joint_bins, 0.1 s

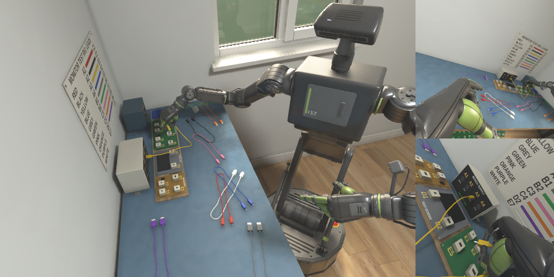R joints -27 40 63 95 56 -61 -29, 266 -708 97, 13 -28 -95, 93 -29 21, 1, tips 18 34 106, 20 56 109, 7 45 63, -10 43 56, -22 42 51. L joints 67 53 -60 99 126 -55 18, 448 81 288, -49 -71 -50, -82 57 0, 72, tips 15 12 123, 15 -106 124, 6 -43 75, -10 -40 66, -22 -39 60. Torso joints 426. Base. Camera 976 111 898, -60 -47 -65, -56 83 -9

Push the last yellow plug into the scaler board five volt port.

128 132 127 119 149 130 93 0 128 128 128 128 128 128 128 128 128 128 128 128 128 128 128 128 128 128 128 128 128 128 191 128 128 128 128 128 128 128 128 128 128 128 128 128 128 128 128 128 128 128
